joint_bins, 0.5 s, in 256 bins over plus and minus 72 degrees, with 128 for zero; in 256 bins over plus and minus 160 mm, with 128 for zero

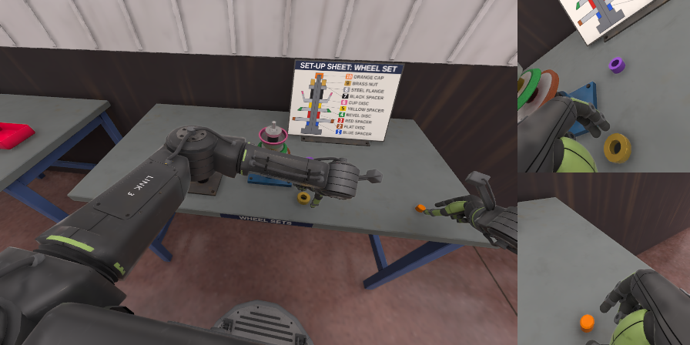R joints 59 87 -81 111 -146 46 -64, 481 -455 853, 40 30 -87, 59 -81 -1, 23, tips 15 20 124, 15 72 125, 6 44 75, -10 40 66, -21 39 59. L joints 83 -2 -97 89 48 -97 110, 468 -87 857, 0 1 -100, -95 -31 0, 57, tips 15 -11 125, 24 -83 125, 6 -82 125, -10 -40 67, -22 -39 60. Torso joints 375. Base. Camera 100 10 1343, 66 11 -74, 17 -99 0

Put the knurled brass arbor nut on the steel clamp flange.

128 128 128 128 128 128 128 62 128 128 128 128 128 128 128 128 128 128 128 128 128 128 128 121 130 128 124 121 132 124 151 128 128 128 128 128 128 128 128 128 128 128 128 128 128 128 129 128 128 128
